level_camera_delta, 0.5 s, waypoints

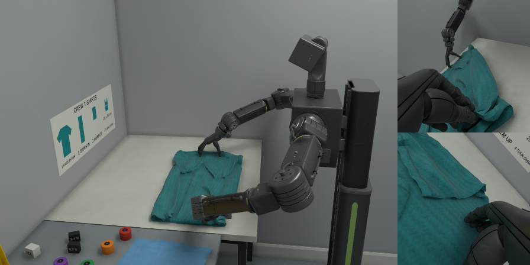R 37 763 1773, -2 100 0, -100 -2 7, 81, tips 13 -10 103, 17 89 104, 3 90 105, -11 90 102, -23 88 86. L 27 732 1169, 5 92 39, -11 39 -91, 0, tips 13 -34 106, 19 -45 106, 4 -44 107, -11 -38 102, -23 -40 92. Base. Camera 775, -1 34 94, 100 3 0

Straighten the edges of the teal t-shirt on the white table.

R500500500500500500500t499499500i500499501m500500501r500500500l500500500 L488515501500498500500t505460478i497523489m500514493r500499501l500500500 B500500500
